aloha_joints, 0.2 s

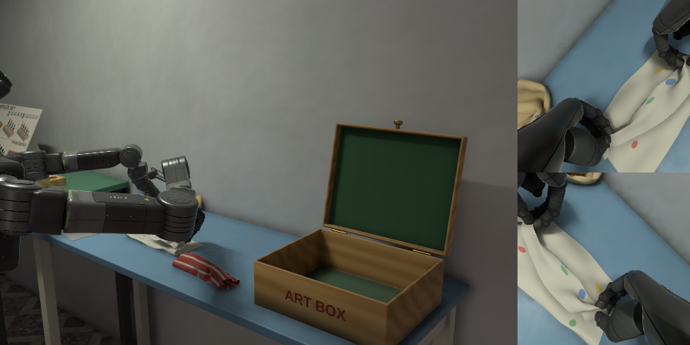R joints 87 30 -74 84 67 -86 47, 576 -126 32, -37 0 -93, 93 8 -37, 0, tips 16 42 122, 23 57 124, 6 56 123, -10 43 56, -22 42 51. L joints 90 20 -77 65 79 -75 22, 617 67 31, -37 0 -93, -85 41 34, 0, tips 17 -49 120, 25 -58 124, 5 -53 122, -10 -43 56, -22 -41 51. Torso joints 173. Base. Camera -427 -1273 615, 74 62 -25, 64 -77 -1
[1.563, 0.349, -1.337, 1.135, 1.373, -1.313, 0.379, 0.00, 0.017, -0.049, 0.120, 0.025, -0.058, 0.124, 0.005, -0.053, 0.122, -0.010, -0.043, 0.056, -0.022, -0.041, 0.051, 1.513, 0.527, -1.297, 1.465, 1.172, -1.494, 0.818, 0.00, 0.016, 0.042, 0.122, 0.023, 0.057, 0.124, 0.006, 0.056, 0.123, -0.010, 0.043, 0.056, -0.022, 0.042, 0.051, 0.173, 0.000, 0.000, 0.000]

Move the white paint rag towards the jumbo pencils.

[1.563, 0.343, -1.337, 1.124, 1.373, -1.312, 0.374, 0.00, 0.019, -0.070, 0.107, 0.021, -0.042, 0.118, 0.006, -0.043, 0.117, -0.010, -0.042, 0.056, -0.021, -0.041, 0.051, 1.514, 0.524, -1.297, 1.457, 1.173, -1.493, 0.813, 0.00, 0.017, 0.053, 0.117, 0.022, 0.050, 0.122, 0.006, 0.052, 0.122, -0.010, 0.043, 0.057, -0.021, 0.041, 0.051, 0.173, 0.000, 0.000, 0.000]
